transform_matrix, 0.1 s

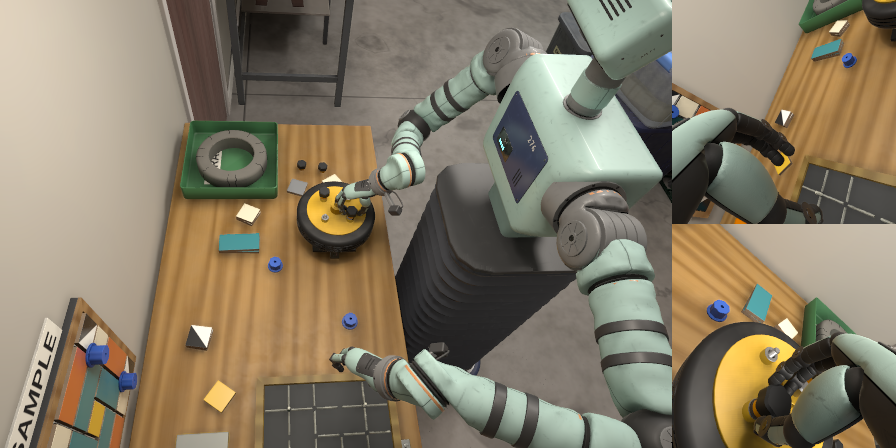R 361 -49 1008, -1 0 -100, 96 -29 -1, 26, tips 12 20 104, 21 58 106, 6 58 105. L 399 376 1103, 0 0 -100, -83 56 1, 47, tips 13 -9 105, 20 -69 106, 6 -69 105. Base. Camera 522 587 1898, -11 -55 -83, -99 6 9
right matrix: 0.287 0.958 -0.006 0.361 0.958 -0.287 -0.001 -0.049 -0.002 -0.006 -1.000 1.008; gripper: 0.026; thumb: 0.012 0.020 0.104; index: 0.021 0.058 0.106; middle: 0.006 0.058 0.105
left matrix: -0.563 -0.826 -0.004 0.399 -0.826 0.563 0.004 0.376 -0.001 0.006 -1.000 1.103; gripper: 0.047; thumb: 0.013 -0.009 0.105; index: 0.020 -0.069 0.106; middle: 0.006 -0.069 0.105
base: 0.000 0.000 0.000

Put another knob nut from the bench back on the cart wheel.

right matrix: -0.125 0.992 -0.004 0.362 0.992 0.125 -0.005 -0.050 -0.005 -0.004 -1.000 1.008; gripper: 0.032; thumb: 0.012 0.017 0.104; index: 0.021 0.061 0.106; middle: 0.006 0.061 0.105
left matrix: -0.563 -0.826 -0.004 0.399 -0.826 0.563 0.005 0.376 -0.001 0.006 -1.000 1.103; thumb: 0.013 -0.010 0.105; index: 0.020 -0.068 0.106; middle: 0.005 -0.068 0.105
